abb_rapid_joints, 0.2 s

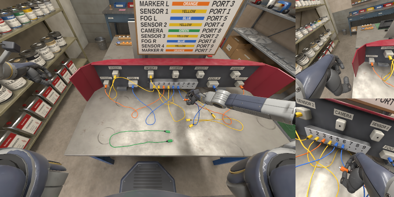R joints 65 93 -124 98 -125 18 -103, 517 -258 876, 5 37 -93, 99 -14 0, 0, tips 18 38 105, 18 62 107, 7 45 62, -10 42 56, -22 42 51. L joints 84 73 -53 97 -109 85 -142, 473 446 1104, 19 -32 -93, -87 -50 0, 15, tips 18 -26 106, 17 -69 107, 6 -44 74, -10 -41 66, -22 -40 59. Torso joints 581. Base. Head 0 52. Camera 108 0 1435, 61 0 -79, 0 -100 0
T_ROB_R: MoveAbsJ [64.6,93.3,-123.6,98.5,-125.4,17.9,-102.7], vmax, fine, tool0;
T_ROB_R: g_MoveTo 0.0;
T_ROB_R: Set_thumb [17.7,38.2,105.1];
T_ROB_R: Set_index [18.0,61.5,106.9];
T_ROB_R: Set_middle [6.5,45.0,62.3];
T_ROB_R: Set_ring [-10.2,42.5,56.0];
T_ROB_R: Set_little [-22.1,41.9,51.1];
T_ROB_L: MoveAbsJ [84.3,73.4,-52.7,97.0,-109.2,85.3,-142.0], vmax, fine, tool0;
T_ROB_L: g_MoveTo 15.2;
T_ROB_L: Set_thumb [17.6,-25.8,106.0];
T_ROB_L: Set_index [17.3,-68.6,107.5];
T_ROB_L: Set_middle [6.3,-43.5,74.3];
T_ROB_L: Set_ring [-9.9,-40.6,66.1];
T_ROB_L: Set_little [-21.6,-39.5,59.3];
Set_torso [580.8];
Set_base [0.0,0.0,0.0];
Set_head [-0.1,52.0];

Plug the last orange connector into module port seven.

T_ROB_R: MoveAbsJ [64.7,93.8,-123.5,99.1,-125.3,18.0,-102.6], vmax, fine, tool0;
T_ROB_R: Set_thumb [20.1,55.2,93.8];
T_ROB_R: Set_index [22.0,44.1,96.6];
T_ROB_R: Set_middle [6.6,45.0,62.2];
T_ROB_R: Set_ring [-10.8,42.9,55.5];
T_ROB_R: Set_little [-21.7,41.9,51.0];
T_ROB_L: MoveAbsJ [84.2,73.5,-52.7,96.9,-109.1,85.4,-141.9], vmax, fine, tool0;
T_ROB_L: Set_index [17.2,-69.3,107.6];
T_ROB_L: Set_middle [6.3,-43.5,74.4];
T_ROB_L: Set_ring [-10.0,-40.7,65.5];
T_ROB_L: Set_little [-21.2,-39.6,59.1];
Set_torso [579.8];
Set_head [-0.3,52.0];
